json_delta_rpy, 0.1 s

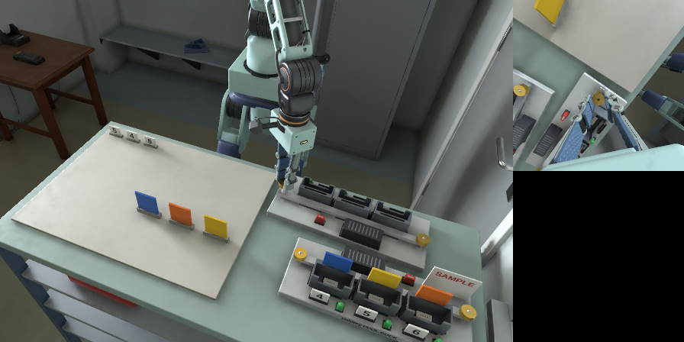R 428 174 969, 0 0 -100, -71 -71 0, 25. Base. Camera 1070 284 1616, -69 -20 -70, -32 95 5

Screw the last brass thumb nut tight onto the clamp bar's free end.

{"arm": {"position": {"x": 0.0, "y": 0.1, "z": -2.6}, "grip": 0.00}}
